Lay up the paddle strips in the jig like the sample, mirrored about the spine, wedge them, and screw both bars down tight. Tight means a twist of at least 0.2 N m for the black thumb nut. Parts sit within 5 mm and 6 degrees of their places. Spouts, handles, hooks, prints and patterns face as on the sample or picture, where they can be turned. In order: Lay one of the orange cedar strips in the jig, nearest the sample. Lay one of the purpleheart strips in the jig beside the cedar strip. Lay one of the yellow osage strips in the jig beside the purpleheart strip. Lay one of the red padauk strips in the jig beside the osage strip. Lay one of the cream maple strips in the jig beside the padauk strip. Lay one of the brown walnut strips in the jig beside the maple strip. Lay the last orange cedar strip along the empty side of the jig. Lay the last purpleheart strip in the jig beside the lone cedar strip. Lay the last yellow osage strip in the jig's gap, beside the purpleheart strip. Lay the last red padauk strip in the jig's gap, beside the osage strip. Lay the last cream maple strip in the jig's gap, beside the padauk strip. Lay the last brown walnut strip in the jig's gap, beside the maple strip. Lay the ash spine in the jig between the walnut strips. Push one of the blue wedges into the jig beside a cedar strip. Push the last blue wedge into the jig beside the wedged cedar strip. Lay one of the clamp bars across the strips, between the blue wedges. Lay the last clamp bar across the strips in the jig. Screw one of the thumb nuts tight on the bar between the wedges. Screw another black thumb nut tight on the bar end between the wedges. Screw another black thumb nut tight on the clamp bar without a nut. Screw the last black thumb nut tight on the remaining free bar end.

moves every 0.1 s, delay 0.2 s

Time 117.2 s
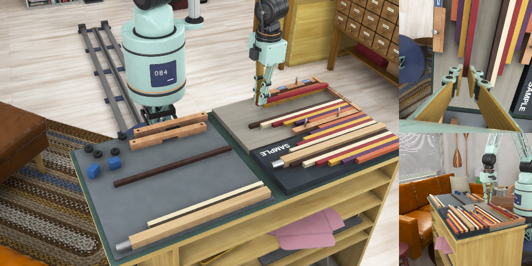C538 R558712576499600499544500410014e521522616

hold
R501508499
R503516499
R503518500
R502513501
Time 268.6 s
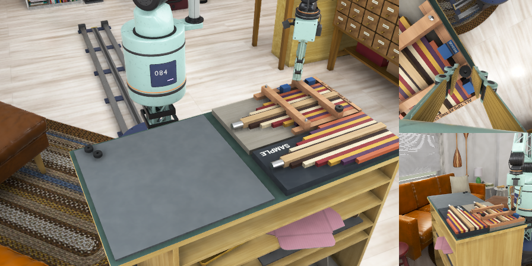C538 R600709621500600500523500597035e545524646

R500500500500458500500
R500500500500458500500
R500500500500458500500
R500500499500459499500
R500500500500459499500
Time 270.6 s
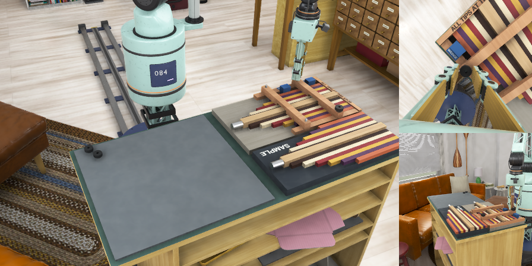C538 R601710621500600500468500405035e545524646

R500500500500458500500
R500500500500461500483
R500500500500474500500
R500500500500489500500
hold
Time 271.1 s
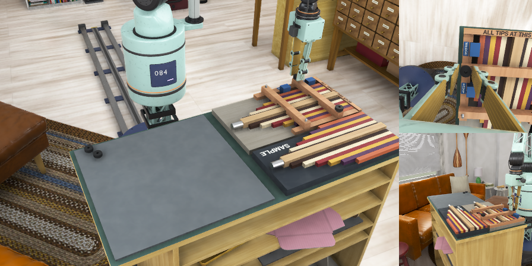C538 R601710621500600501543501410035e545524646

hold
hold
hold
R499500500500517500500
R499500500500534500500
R499500500500541500500
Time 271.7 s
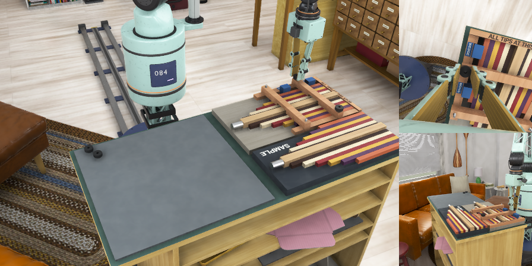C538 R601710621500600500552500415028e545524646

R500500500500541500500
R500500500500541501500
R499500500500541501500
R499500500500540500500
R499500501500537500500
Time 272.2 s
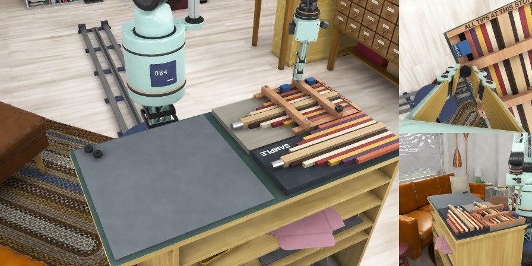C538 R601710621500600500485500401028e545524646

R500500501500527500500
R500500501501519501500
R499500500500515500500
R499500500500514500500
R500500501500514500500
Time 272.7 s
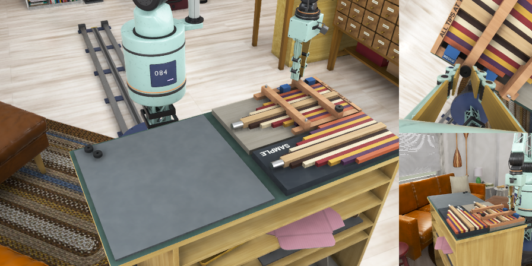C538 R601710621500600500434500425028e545524646

R500500501501514501500
R500500501501514500500
R500500500500515500500
R500500500500515500500
R500500500500514500500
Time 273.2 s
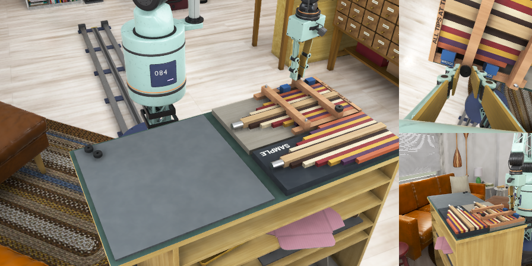C538 R600710621500600501417500444028e545524645

R500500500500514500500
R500500500500515500500
R500500500500515500500
R500500500500498500500
hold
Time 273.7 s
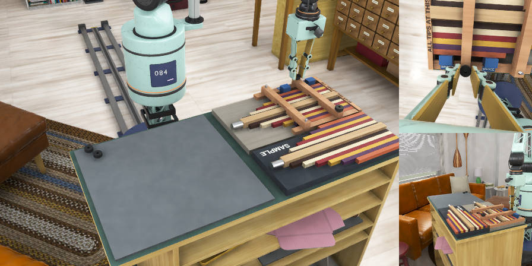C538 R600710621500600501406500466028e545524646

hold
hold
hold
R500500500500511500500
R500500500500521500500
R500500500500518500500
